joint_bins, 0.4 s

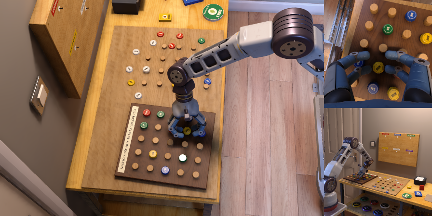R joints 1 39 93 34 60 -34, 877 111 54, -11 48 -87, 98 21 -1, 30, tips 18 -23 130, 18 23 131, -18 23 130, -18 -23 130. Torso joints 354. Base. Camera 821 720 1370, 11 -47 -88, -99 -11 -6

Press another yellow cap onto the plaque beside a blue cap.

128 127 128 128 128 129 39 128 132 128 128 124 128 128 124 129 128 132 129 128 128 128 128
